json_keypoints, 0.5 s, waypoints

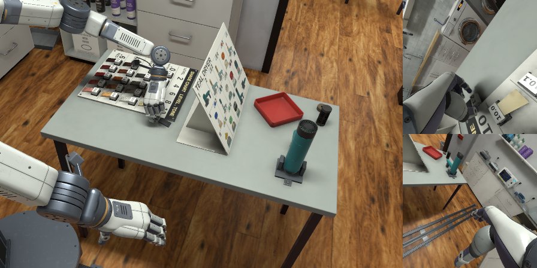R 418 -451 1087, 0 0 -100, 100 0 0, 96, tips 15 -12 123, 21 106 124, 4 106 125, -13 107 122, -28 104 102. L 593 158 829, 21 -15 -97, 59 81 0, 20, tips 15 -22 124, 15 -72 126, 6 -43 74, -10 -40 66, -21 -39 60. Base. Camera 388 -856 1827, 25 64 -72, 96 -27 9
{"right": {"points": [418.2, -450.8, 1206.9, 360.2, -450.7, 1086.9, 476.2, -450.7, 1086.8], "thumb": [14.9, -12.0, 123.1], "index": [21.1, 105.6, 124.2], "middle": [3.9, 106.3, 125.3], "ring": [-12.6, 106.7, 121.6], "little": [-28.1, 104.4, 102.2]}, "left": {"points": [567.9, 175.8, 944.5, 604.5, 173.7, 828.5, 580.8, 141.4, 828.6], "thumb": [14.9, -22.4, 124.4], "index": [15.1, -71.8, 125.5], "middle": [6.2, -43.2, 73.9], "ring": [-9.9, -40.3, 65.8], "little": [-21.5, -38.7, 59.9]}, "base": [0.0, 0.0, 0.000]}

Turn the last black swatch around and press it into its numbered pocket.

{"right": {"points": [418.1, -450.6, 1207.0, 360.1, -450.5, 1087.0, 476.1, -450.5, 1087.0]}, "left": {"points": [558.9, 163.3, 938.5, 593.7, 162.3, 822.5, 577.7, 134.1, 822.5], "thumb": [14.9, -27.4, 124.4], "index": [15.1, -65.8, 125.5], "middle": [5.7, -43.2, 74.2], "ring": [-9.9, -40.4, 65.9], "little": [-21.3, -38.7, 60.0]}}
